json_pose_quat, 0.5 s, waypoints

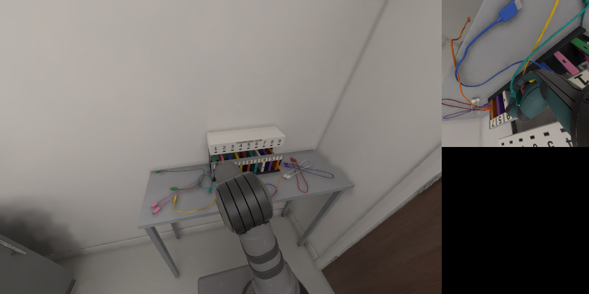R 497 -114 961, 9 -98 -18, 58 20 -79, 3, tips 14 27 90, 18 48 92, 5 38 53. Base. Camera 25 141 1504, 79 -17 -59, -21 -98 0
{"arm": {"position": [0.497, -0.114, 0.961], "rotation": [0.227, 0.209, 0.739, -0.598], "gripper": 0.003, "thumb": [0.014, 0.027, 0.090], "index": [0.018, 0.048, 0.092], "middle": [0.005, 0.038, 0.053]}, "base": [0.000, 0.000, 0.000]}

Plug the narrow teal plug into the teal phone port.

{"arm": {"position": [0.509, -0.178, 0.947], "rotation": [0.246, -0.062, 0.722, -0.643], "gripper": 0.000, "thumb": [0.015, 0.036, 0.087], "index": [0.018, 0.039, 0.087]}}
